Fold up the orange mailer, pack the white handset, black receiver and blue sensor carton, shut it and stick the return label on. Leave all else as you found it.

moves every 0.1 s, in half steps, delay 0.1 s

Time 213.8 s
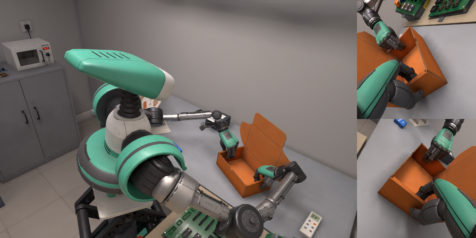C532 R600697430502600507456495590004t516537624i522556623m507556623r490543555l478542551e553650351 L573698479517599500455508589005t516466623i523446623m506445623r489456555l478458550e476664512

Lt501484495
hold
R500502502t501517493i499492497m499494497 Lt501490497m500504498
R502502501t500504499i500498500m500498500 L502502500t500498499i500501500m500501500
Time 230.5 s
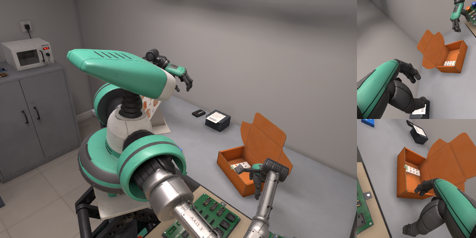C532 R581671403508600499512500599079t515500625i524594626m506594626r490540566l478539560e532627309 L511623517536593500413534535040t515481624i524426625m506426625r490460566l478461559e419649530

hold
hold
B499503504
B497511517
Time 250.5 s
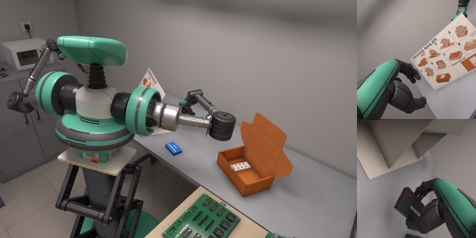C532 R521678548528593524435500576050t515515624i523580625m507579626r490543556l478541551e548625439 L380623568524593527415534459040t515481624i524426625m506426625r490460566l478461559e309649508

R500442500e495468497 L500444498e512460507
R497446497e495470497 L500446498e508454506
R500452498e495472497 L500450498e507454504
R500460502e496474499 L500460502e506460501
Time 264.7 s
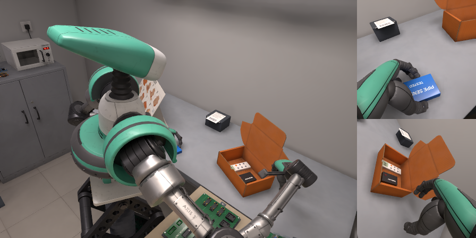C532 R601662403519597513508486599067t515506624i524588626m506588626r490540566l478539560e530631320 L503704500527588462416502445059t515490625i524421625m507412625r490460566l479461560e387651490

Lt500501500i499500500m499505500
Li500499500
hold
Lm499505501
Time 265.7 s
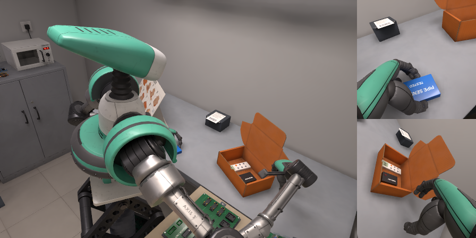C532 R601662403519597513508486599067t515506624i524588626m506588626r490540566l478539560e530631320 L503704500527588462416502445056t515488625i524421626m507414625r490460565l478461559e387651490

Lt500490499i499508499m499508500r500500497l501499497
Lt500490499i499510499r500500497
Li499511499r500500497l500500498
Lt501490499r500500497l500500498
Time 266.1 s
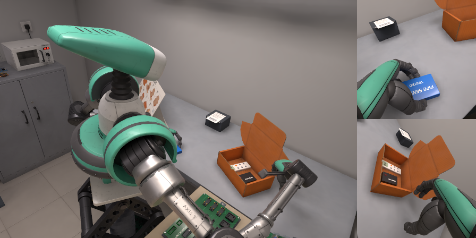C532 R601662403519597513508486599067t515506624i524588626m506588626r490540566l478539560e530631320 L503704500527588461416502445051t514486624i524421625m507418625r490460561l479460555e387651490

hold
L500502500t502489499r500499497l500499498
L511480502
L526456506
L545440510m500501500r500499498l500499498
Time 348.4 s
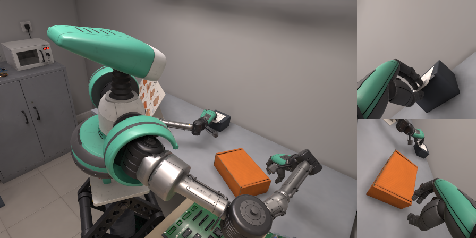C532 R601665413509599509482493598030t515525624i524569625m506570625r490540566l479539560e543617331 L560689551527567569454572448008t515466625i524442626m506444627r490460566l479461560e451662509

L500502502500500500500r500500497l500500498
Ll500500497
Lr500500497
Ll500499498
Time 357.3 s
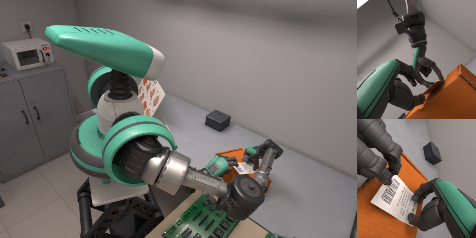C532 R593685449520598508470498595029t515525624i524568625m506570625r490540566l479539560e549626355 L567681439570546554452587488024t514474625i524435626m506435625r490460566l479461559e468668475

R501510498t502499501 L455492527e470508540
R495494497 L445482564e453504571
R467490489t500499500i501507501 L450480594e447498590
R438492482t499500500i501500500 L459482606e448486592
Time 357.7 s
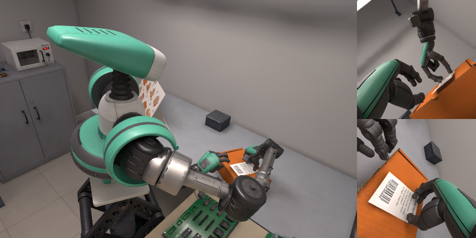C532 R592685449520598507470499595035t517524625i524578627m506570625r490540566l479539560e549626354 L557678446570547554451587488022t515471625i524435626m506435625r490460566l479461559e462670483

R448506479t498500500i500492499 L466486609e449478590
R477516489i499492499 L469486606e451470588
R498524499 L478488608e454464583
R502522501 L487488612e457458578
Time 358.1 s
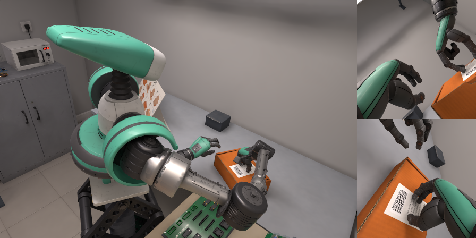C532 R584685446520598507470499595032t515524625i524572626m506570625r490540566l479539560e548625347 L551675467570547554452587488022t515471625i524435626m506435625r490460566l479461559e452666502

R503508497i500497500 L496486614
R499492494 L502486606
R470488484 L504492569
R441490477t500501500i500499500 L502496526
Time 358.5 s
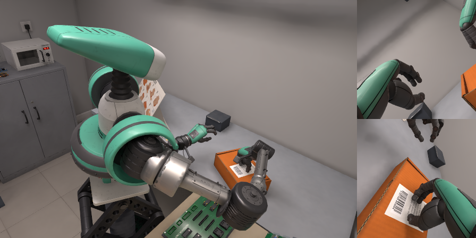C532 R583685446520598506470500595030t515524625i524569625m506570625r490540566l479539560e548625347 L550672489570547554451586488022t515471625i524435626m506435625r490460566l479461559e443657516

R446506478i500501500 L498498500
R473516490
R496524499
R502518501
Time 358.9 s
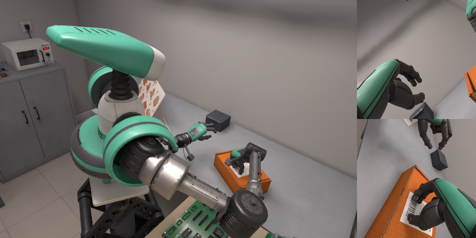C532 R575686443520598507470500595030t515524625i524568625m506570625r490540566l479539560e546625341 L549672490570547554452587488022t515471625i524435626m506435625r490460566l479461559e442655518

R504494499
R504466493e504480493
R518440471i500502501e500468473
R530432442502504501500e489466453
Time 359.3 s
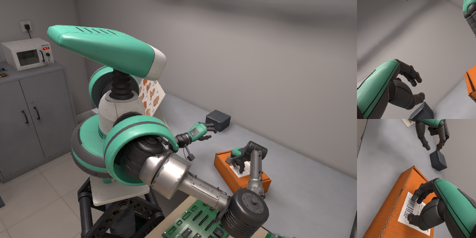C532 R575682442520598506470500595030t515524625i524569625m506570625r490540566l479539560e546624340 L550672490570547554451587487022t515471625i524435626m506435625r490460566l479461559e442656518

R535446420506514507500i500499500e477474438
R535464414511524514500i500499500
R537478411514530515500
R537480413514532517500
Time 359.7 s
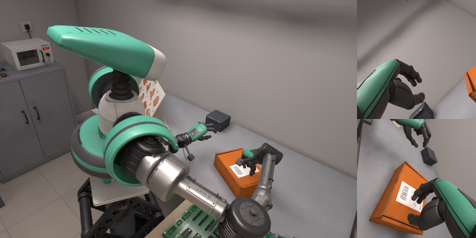C532 R582672427515598510481493598030t515524625i524569626m506570625r490540566l479539560e542618329 L550672490570547554452587488022t515471625i524435626m506435625r490460566l479461559e442656518

R537482413514534515500
R535482412514534517500
R534482410514532515500
R534482416512530516500
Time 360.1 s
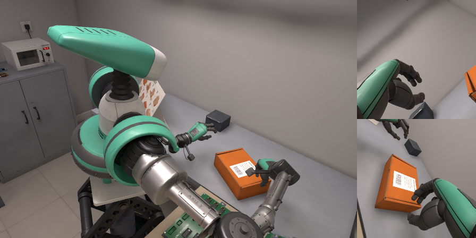C532 R589668410507598517505483598030t515524625i524569626m506570625r490540566l479539560e533616317 L550672490570547554452587488022t515471625i524435626m506435625r490460566l479461559e442656518

R522490446509520510500
R510496479
hold
hold
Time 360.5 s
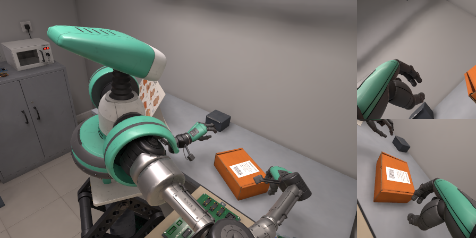C532 R592667401504598521518479596030t515524625i524569626m506570625r490540566l479539560e528613311 L550672490570547555452587488022t515471625i524435626m506435625r490460566l479461559e442656518

hold
hold
hold
hold
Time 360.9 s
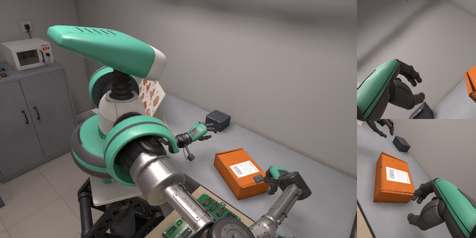C532 R592667401504598521518479596030t515524625i524569626m506570625r490540566l479539560e529613311 L550672490570547554452587488022t515471625i524435626m506435625r490460566l479461559e442656518

R500500500
hold
hold
hold
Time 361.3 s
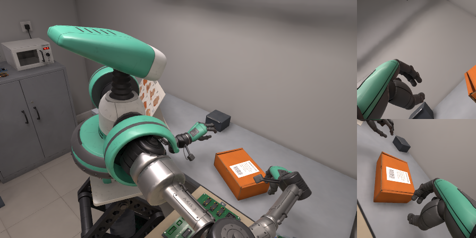C532 R592667401504598521517479596030t515524625i524569626m506570625r490540566l479539560e529613311 L550672490570547554452587488022t515471625i524435626m506435625r490460566l479461559e442656518

done
